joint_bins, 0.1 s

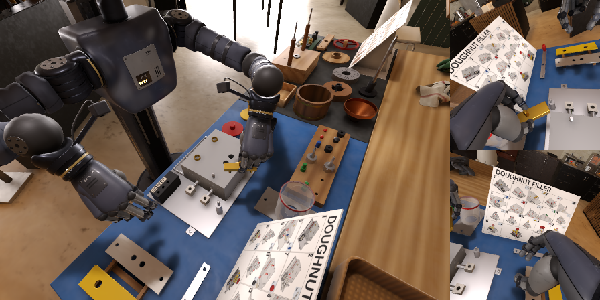R joints 86 87 -74 126 78 -65 59, 470 -315 218, 5 31 -95, 99 -17 0, 30, tips 14 24 124, 24 69 125, 7 69 125, -10 40 66, -22 39 60. L joints 73 11 -59 78 76 -74 9, 568 -84 172, -21 -15 -97, -59 81 0, 7, tips 15 -32 124, 15 -63 125, 7 -45 63, -10 -43 56, -22 -42 51. Torso joints 621. Base. Camera 762 -371 625, -43 50 -75, 80 60 -5

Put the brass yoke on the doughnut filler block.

128 128 128 128 128 128 128 81 128 128 128 128 128 128 128 128 128 128 128 128 128 128 128 127 120 126 128 132 125 120 0 128 128 128 128 128 128 128 128 128 128 128 128 128 128 128 128 128 128 128
